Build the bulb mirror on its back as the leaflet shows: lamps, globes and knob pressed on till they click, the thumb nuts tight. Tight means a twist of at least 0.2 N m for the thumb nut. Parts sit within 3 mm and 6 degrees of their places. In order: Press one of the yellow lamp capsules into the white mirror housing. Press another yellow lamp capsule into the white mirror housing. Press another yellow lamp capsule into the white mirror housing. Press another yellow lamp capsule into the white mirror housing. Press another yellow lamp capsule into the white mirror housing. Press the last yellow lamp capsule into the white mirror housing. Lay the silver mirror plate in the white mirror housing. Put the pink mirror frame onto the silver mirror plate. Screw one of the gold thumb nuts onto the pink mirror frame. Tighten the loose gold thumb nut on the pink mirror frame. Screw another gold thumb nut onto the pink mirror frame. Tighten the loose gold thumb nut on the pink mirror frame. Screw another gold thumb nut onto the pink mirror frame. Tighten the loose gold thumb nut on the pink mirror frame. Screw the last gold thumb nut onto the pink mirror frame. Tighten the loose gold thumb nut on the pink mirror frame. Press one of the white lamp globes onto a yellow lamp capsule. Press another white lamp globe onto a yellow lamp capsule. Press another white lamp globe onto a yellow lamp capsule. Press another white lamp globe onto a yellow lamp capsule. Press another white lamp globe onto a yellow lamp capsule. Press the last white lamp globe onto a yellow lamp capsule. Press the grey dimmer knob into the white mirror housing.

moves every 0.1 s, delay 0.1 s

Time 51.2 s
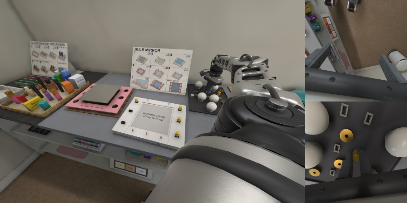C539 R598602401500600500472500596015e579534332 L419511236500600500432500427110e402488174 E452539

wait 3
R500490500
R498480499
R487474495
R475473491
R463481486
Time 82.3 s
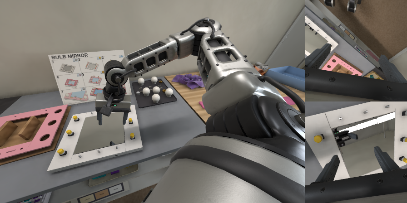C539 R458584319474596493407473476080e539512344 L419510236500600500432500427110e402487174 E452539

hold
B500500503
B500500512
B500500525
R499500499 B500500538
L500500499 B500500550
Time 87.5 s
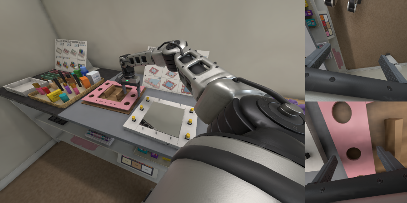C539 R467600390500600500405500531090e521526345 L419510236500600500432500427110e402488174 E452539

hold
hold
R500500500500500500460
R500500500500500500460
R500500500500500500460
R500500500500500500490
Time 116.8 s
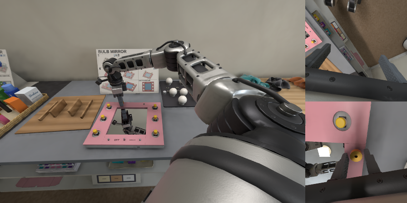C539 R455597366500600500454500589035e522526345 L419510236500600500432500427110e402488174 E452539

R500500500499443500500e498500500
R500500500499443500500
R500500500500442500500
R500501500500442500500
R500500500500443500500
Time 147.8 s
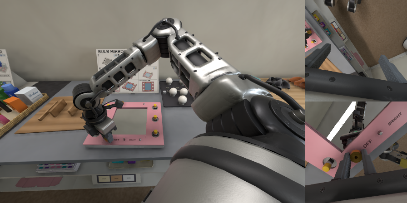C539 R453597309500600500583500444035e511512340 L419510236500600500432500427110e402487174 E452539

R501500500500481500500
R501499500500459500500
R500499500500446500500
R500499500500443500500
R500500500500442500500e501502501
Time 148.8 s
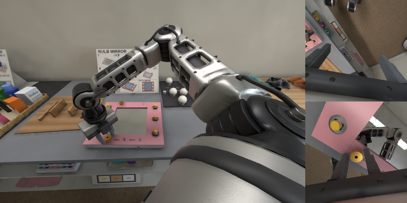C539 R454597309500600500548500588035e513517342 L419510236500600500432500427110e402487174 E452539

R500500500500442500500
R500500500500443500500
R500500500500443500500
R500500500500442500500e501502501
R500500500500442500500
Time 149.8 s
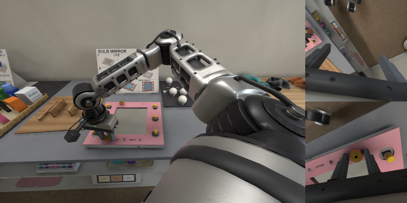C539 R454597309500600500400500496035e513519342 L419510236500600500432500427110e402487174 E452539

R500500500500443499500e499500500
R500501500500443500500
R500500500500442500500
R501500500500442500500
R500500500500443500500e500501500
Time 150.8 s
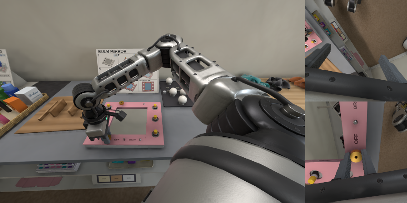C539 R454597309500600500520500402024e514521343 L419510236500600500432500427110e402487174 E452539

R500500500500519500500
R500500500500542500500e499496499
R500500500500555500500
R500500500500557500500
R500500500500557500500
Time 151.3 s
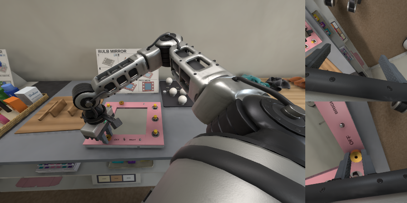C539 R454597309500600500460500408024e514520343 L419510236500600500432500427110e402487174 E452539

R500500500500558500500e499496499
R500500500500558500500
R500500500500557500500
R500500500500557500500
R500500500500558500500e499496499
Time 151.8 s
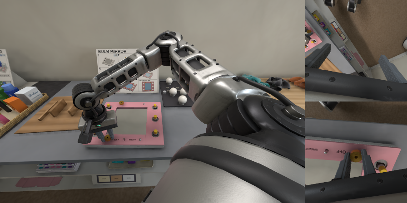C539 R454597309500600500401500489024e513519342 L419510236500600500432500427110e402487174 E452539

R500500500500558500500
R500500500500557500500
R500500500500557500500
R500500500500558500500e500494499
R500500500500558500500
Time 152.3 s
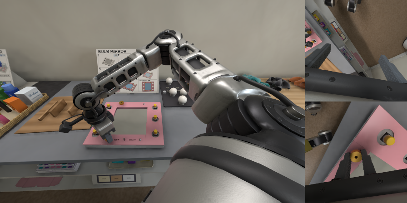C539 R454597309500600500442500581024e513518342 L419510236500600500432500427110e402487174 E452539

R500500500501557500500
R500500500501557500500
R500500500500558500500
R500500500500558500500e498494498
R500500500501557500500
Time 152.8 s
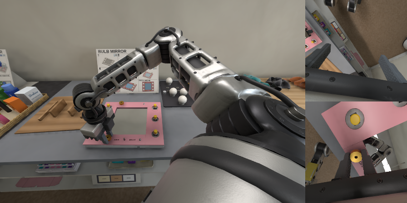C539 R454597309500600500543500590024e512516341 L419510236500600500432500427110e402487174 E452539

R500500500500557500500
R500500500500558500500
R500500500500558500500e497495497
R500500500500558500500
R500500500500557499500
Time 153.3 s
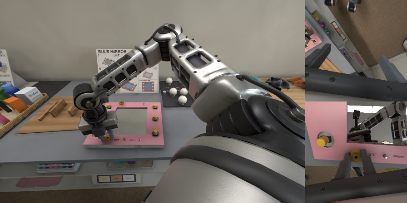C539 R454597309500600500600500507024e512513341 L419510236500600500432500427110e402488174 E452539

R500500500500556499500
R500500500500539500500
R500499500500516500500
hold
hold
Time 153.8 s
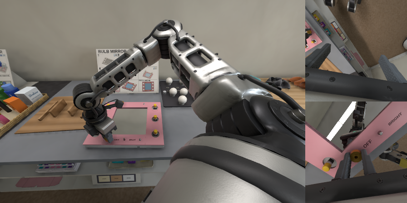C539 R454597309500600500583500444024e512513340 L419510236500600500432500427110e402487174 E452539

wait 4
R500499500500500500511
hold
hold
hold
R500500499500491500500e498496498
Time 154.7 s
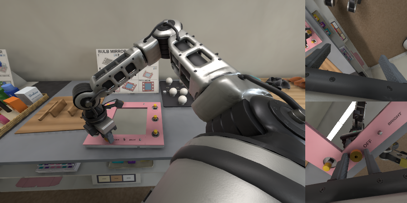C539 R454597309500600500584500446035e512513340 L419510236500600500432500427110e402487174 E452539

R500500499500470500500
R500500500500452500500
R500500501500444499500
R500500500500442500500
R500500500500442500500
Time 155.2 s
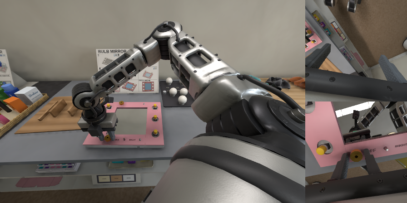C539 R453597309500600500597500522035e512514341 L419510236500600500432500427110e402487174 E452539

R500501500500443500500e501502501
R500500500500443500500
R500500500500442500500
R500500500500442500500
R500500500500443500500e501503501
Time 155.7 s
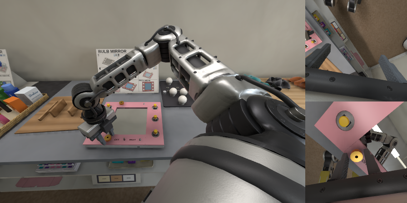C539 R453597309500600500518500598035e512517341 L419510236500600500432500427110e402487174 E452539

R500500500500443500500
R500500500500443500500
R500500500500442500500e501502501
R500500500499442500500
R500500500499443500500
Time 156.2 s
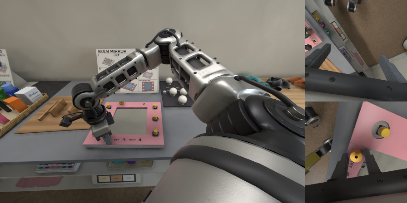C539 R453597309500600500423500564035e513518342 L419510236500600500432500427110e402487174 E452539

R500501500500443500500
R500500500500442500500e500500500
R500500500500442500500
R500500500500443500500
R500500500500443500500
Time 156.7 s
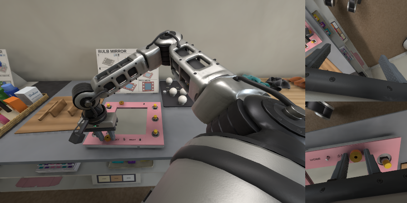C539 R454597309500600500403500475035e513520342 L419510236500600500432500427110e402487174 E452539

R500500500500443500500e500500500
R500500500500443500500
R500500500500442500500
R500501500500442500500
R500500500500443500500e500500500
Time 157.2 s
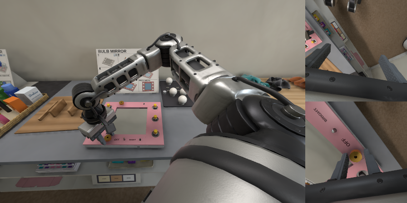C539 R454597309500600500475500403035e514521343 L419510236500600500432500427110e402487174 E452539

R500500500500452500465
R500500500500473500500
R500500500500491500500
hold
R500500500500509500500
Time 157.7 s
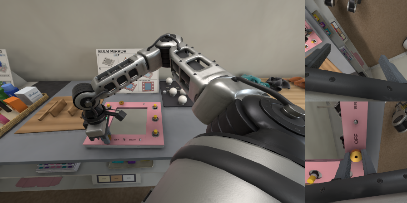C539 R454597309500600500520500402024e514521343 L419510236500600500432500427110e402487174 E452539

R500500500500531500500
R500500500500549500500
R500500499500556500500e498498499
R500500499500557500500
R500500499500558500500
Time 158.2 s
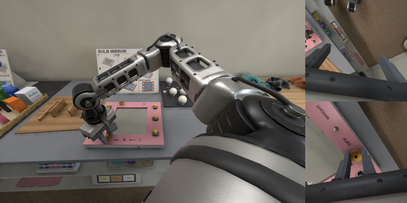C539 R454597309500600500434500425024e513521343 L419510236500600500432500427110e402487174 E452539

R500500499500558500500e499496499
R500500499500557500500
R500500499500557500500
R500500499500558500500e499497499
R500500499500558500500
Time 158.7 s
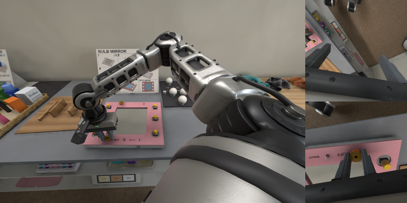C539 R454597309500600500401500511024e513519342 L419510236500600500432500427110e402487174 E452539

R500500499500557500500
R500500499500557500500e499496499
R499500499500557500500
R499500499500558500500
R499500499500558500500
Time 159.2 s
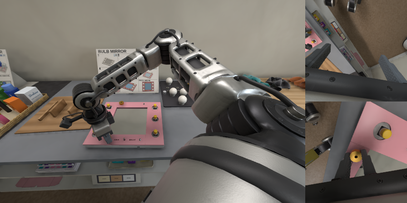C539 R454597309500600500461500592024e513518342 L419510236500600500432500427110e402487174 E452539

R499500499500557500500e498494498
R499500499500557500500
R499500500501558500500
R499500500501558500500
R499500500500557500500
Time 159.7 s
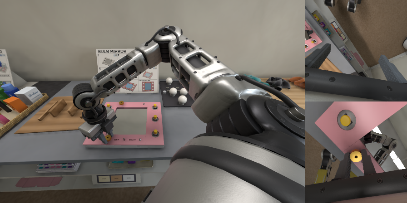C539 R454597309500600500561500579024e512516341 L419510236500600500432500427110e402487174 E452539

R499500500500557500500e498494498
R499500500500558500500
R500500500500558500500
R500500500500557500500
R500500500500557499500e497493497
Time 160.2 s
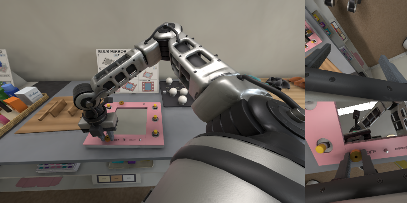C539 R454597309500600500599500486024e512514341 L419510236500600500432500427110e402487174 E452539

R500500500500549499500
R500499500500528500500
hold
hold
R500499500500500500511
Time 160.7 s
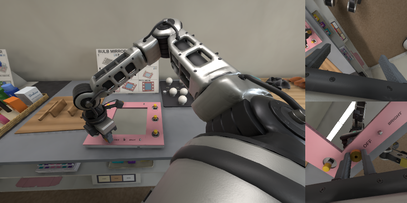C539 R454597309500600500583500444024e511512340 L419510236500600500432500427110e402487174 E452539

hold
hold
hold
R500501500500498499500
R500501500500481499500
R500500500500459500500
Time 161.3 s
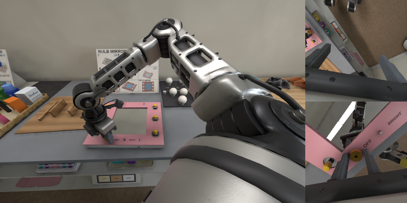C539 R453597309500600500585500447035e511513340 L419510236500600500432500427110e402487174 E452539

R500500500500446501500
R500500500500443500500
R500500500500442500500e499503500
R500500500500442500500
R500500500500442500500
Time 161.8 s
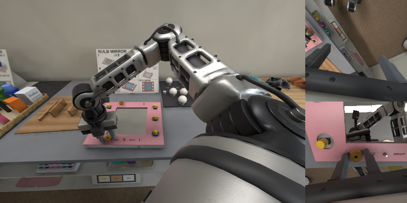C539 R454597309500600500591500542035e512515341 L419510236500600500432500427110e402487174 E452539

R500500500500443500500
R500500500500443500500
R500500500500442500500e501502501
R500500500500442500500
R500500500500443500500
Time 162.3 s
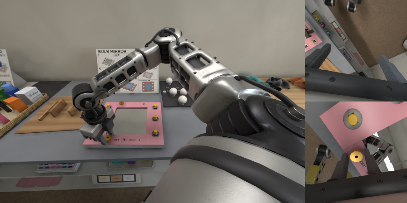C539 R454597309500600500507500600035e512517342 L419510236500600500432500427110e402487174 E452539

R500501500499443500500
R500501500499443500500e500501500
R500500500500443500500
R500499500500442500500
R500500500500442500500
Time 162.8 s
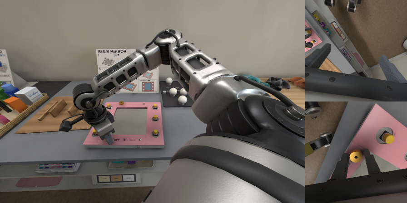C539 R454597309500600500417500556035e513519342 L419510236500600500432500427110e402488174 E452539

R500500500500443500500
R500500500500443500500e500501500
R500500500500442500500
R500500500500442500500
R500500500500443500500
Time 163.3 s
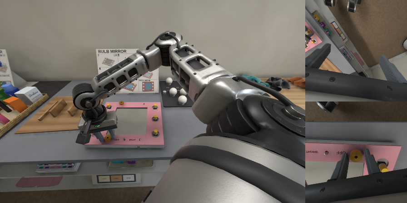C539 R454597309500600500411500455035e513520343 L419510236500600500432500427110e402487174 E452539

R500500500500443500500e500500500
R500500500500443500500
R500500500500442500500
R500501500500444500465
R500500500500462500500
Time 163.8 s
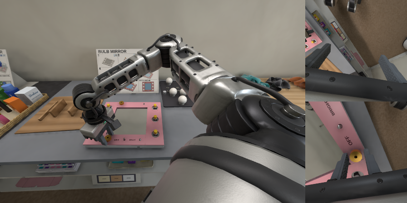C539 R454597309500600500495500400035e514522343 L419510236500600500432500427110e402487174 E452539

R500500500500484500500
hold
R500500500500501500500
R500500500500519500500e499496499
R500500500500542500500
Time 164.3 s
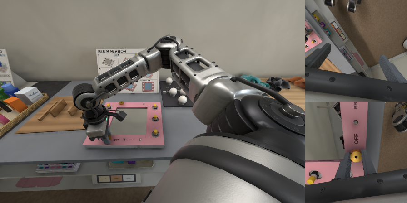C539 R454597309500600500516500401024e514522343 L419510236500600500432500427110e402487174 E452539

R500500500500554500500
R500500500500557500500e499496499
R500500500500558500500
R500500499500558500500
R500500499500557500500
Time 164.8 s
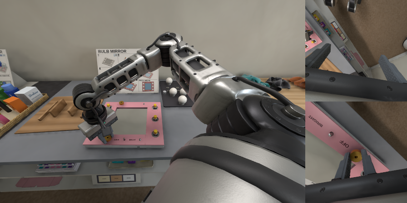C539 R454597309500600500426500433024e513520343 L419510236500600500432500427110e402487174 E452539

R500500499500557500500e498498499
R500500499500558500500
R500500499500558500500
R500500499500557500500e499496499
R500500499500557500500
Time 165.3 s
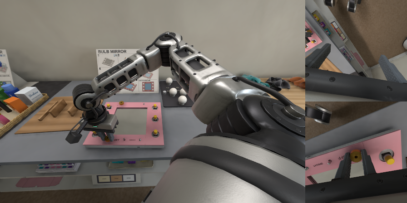C539 R454598309500600500405500532024e513519342 L419510236500600500432500427110e402488174 E452539

R500500499500557500500
R500500499500558500500e499496499
R500500499500558500500
R499500500500557500500
R499500500500557500500e498495498
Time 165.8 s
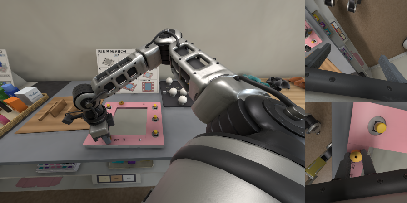C539 R454598309500600500481500598024e513518342 L419510236500600500432500427110e402488174 E452539

R499500500500558500500
R500500500500558500500
R500500500500558500500
R500499500500557500500
R500499500500557500500e498495498
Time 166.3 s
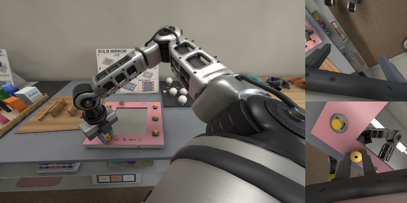C539 R454597309500600500576500565024e512516341 L419510236500600500432500427110e402487174 E452539

R500499500500558500500
R500499500500558500500
R500499500500558500500e496493496
R500499500500556500500
R500499500500538500500
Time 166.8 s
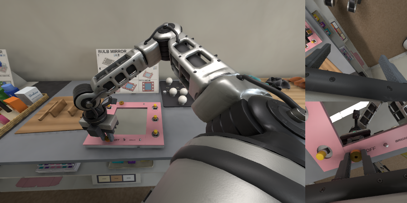C539 R454597309500600500594500466024e512513340 L419510236500600500432500427110e402487174 E452539

R500499500500516500500
hold
hold
R500499500500500500511
hold
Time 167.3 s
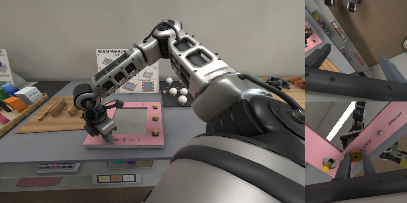C539 R454597309500600500583500444024e511513340 L419510236500600500432500427110e402487174 E452539

hold
hold
R500501500500498499500
R500501500500481499500
R500500500500458500500
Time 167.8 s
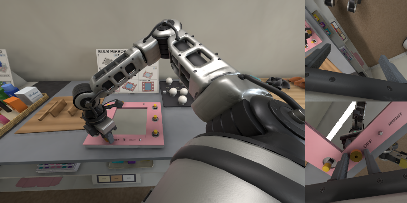C539 R453597309501600500589499454035e511513340 L419510236500600500432500427110e402487174 E452539

R500500500500445501500
R500500500500442500500
R500500500500442500500e501502501
R500500500500442500500
R500500499500442500500
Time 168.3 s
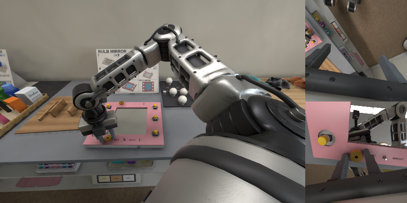C539 R454597309500600500585500553035e512515341 L419510236500600500432500427110e402487174 E452539

R500500500500442500500
R500500501500442500500e501503501
R500500500500441500500
R500500500500441500500
R500500500500442500500
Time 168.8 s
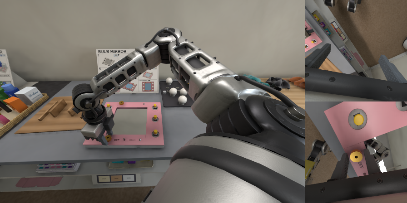C539 R453597309500600500494500600035e513518342 L419510236500600500432500427110e402487174 E452539

R500501500499442500500e500501500
R500500499499442500500
R500500500500442500500
R500500500500442500500
R500500500500442500500
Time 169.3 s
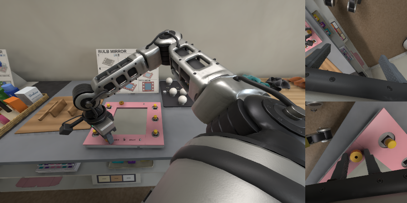C539 R453597309500600500406500533035e513519342 L419510236500600500432500427110e402487174 E452539

R500500500500442500500e500501500
R500500500500442500500
R500500500500442500500
R500500500500441500500e500500500
R500500500500443500465
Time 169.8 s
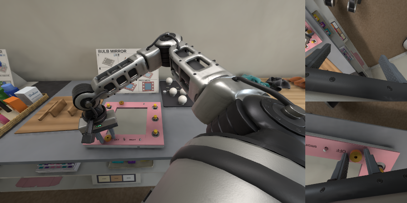C539 R454597309500600500419500441035e513520342 L419510236500600500432500427110e402487174 E452539

R500500500500461500500
R500501500500484500500
hold
R500501500500501500500
R500501500500519500500
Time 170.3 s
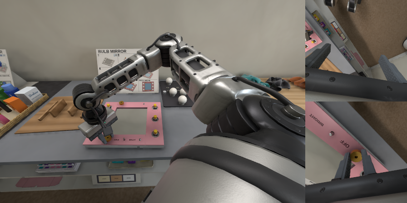C539 R454597309500600500442500419024e513520343 L419510236500600500432500427110e402487174 E452539

R500501500500541500500
R500501500500553500500
R500501500500556500500e499495499
R500501500500556500500
R500501500500556500500
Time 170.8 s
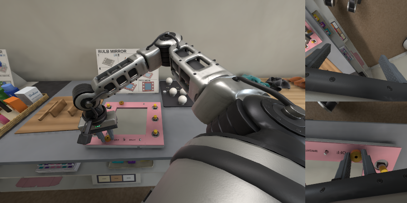C539 R454597309500600500400500492024e513519342 L419510236500600500432500427110e402487174 E452539

R500500500500556500500
R500500500500556500500
R500500500500556500500e499496499
R500500500500556500500
R500500500500556500500
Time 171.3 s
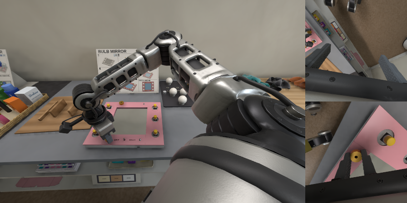C539 R453598309500600500450500587024e513519342 L419510236500600500432500427110e402487174 E452539

R500500500500556500500e499496499
R500500500500556500500
R500500500500556500500
R500500500500556500500
R500500500500556500500e498495498
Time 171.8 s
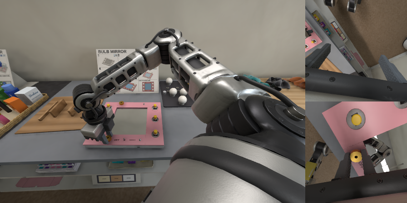C539 R453598309500600500539500592024e513518342 L419510236500600500432500427110e402488174 E452539

R500500500500556500500
R500500500500554500500
R500500499500537500500
R500500499500517500500
hold
